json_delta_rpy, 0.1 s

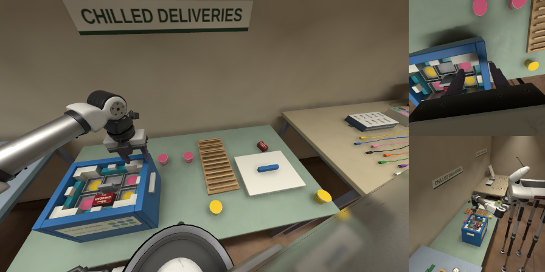R 617 77 252, 1 1 -100, -20 -98 -1, 56. Base. Camera 246 -32 659, 66 -28 -70, -39 -92 0

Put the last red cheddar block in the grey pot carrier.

{"arm": {"position": {"x": 9.4, "y": -26.4, "z": -1.8}, "rotation": {"roll": -0.5, "pitch": -0.9, "yaw": 0.9}}}
